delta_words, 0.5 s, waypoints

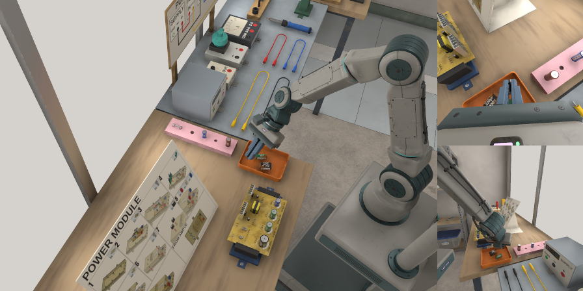R 155 1086 736, -44 82 -36, -63 0 78, 5. Camera 1140, 4 82 58, 100 -5 0

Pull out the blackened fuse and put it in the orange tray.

R right 2 down 27 near 2 tipaway 0 close 4
